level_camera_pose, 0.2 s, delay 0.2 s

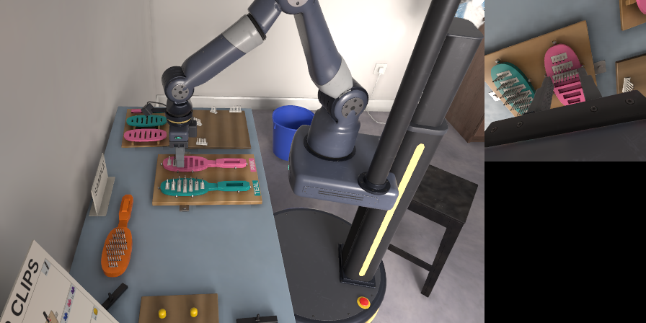R -119 676 832, 0 100 0, -9 0 100, 43. Base. Camera 717, 5 63 77, 100 -8 0
R470669458500600500491500600043 B500500500

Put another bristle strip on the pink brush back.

R470663460500600500488500599050
